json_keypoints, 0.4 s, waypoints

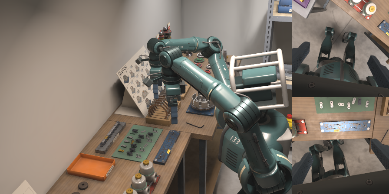R 379 -317 338, 0 0 -100, -21 -98 0, 110. L 348 53 441, 0 0 -100, 0 -100 0, 110. Base. Camera 448 1205 1140, -1 -88 -48, -100 4 -6
{"right": {"points": [378.3, -317.5, 457.9, 392.3, -253.8, 338.1, 364.9, -380.9, 337.8]}, "left": {"points": [348.4, 53.2, 560.9, 348.4, -11.9, 440.9, 348.5, 118.1, 440.8]}, "base": [0.0, 0.0, 0.000]}

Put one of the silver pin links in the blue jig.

{"right": {"points": [359.7, -327.5, 305.4, 384.8, -267.3, 185.5, 335.5, -387.6, 185.3]}, "left": {"points": [348.2, 53.1, 560.9, 348.3, -11.9, 441.0, 348.3, 118.1, 440.9]}, "base": [-0.2, 0.0, 0.000]}
